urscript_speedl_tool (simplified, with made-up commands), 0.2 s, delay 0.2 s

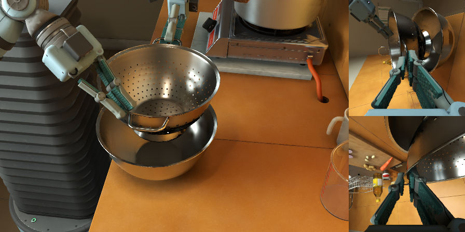R -95 399 459, 65 65 -38, 60 -15 78, 8. L -11 405 703, -19 33 -92, 4 94 33, 5. Camera 638, 0 68 74, 100 0 0

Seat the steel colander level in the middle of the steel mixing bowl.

right: speedl(in_tool([0.000, 0.002, -0.002, 0.00, 0.00, 0.00]), a=5)
right: rq_move(255)
left: speedl(in_tool([0.003, -0.001, -0.003, -0.01, 0.02, 0.00]), a=5)
left: rq_move(255)
